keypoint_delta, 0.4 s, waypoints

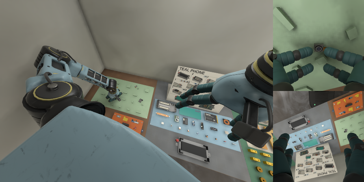R 181 230 78, 0 100 0, -80 0 60, 112, tips 19 -66 131, 19 66 131, -19 66 131, -19 -66 131. L -193 710 390, -11 99 13, -76 0 -64, 18, tips 19 17 109, 19 -17 109, -19 -17 109, -19 17 109. Base. Camera 718, 0 84 54, 100 0 0

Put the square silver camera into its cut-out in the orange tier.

R500500500499500500499500500 L500509500511500509488499489t500491500i500508500m500508500r500492500 B500500500
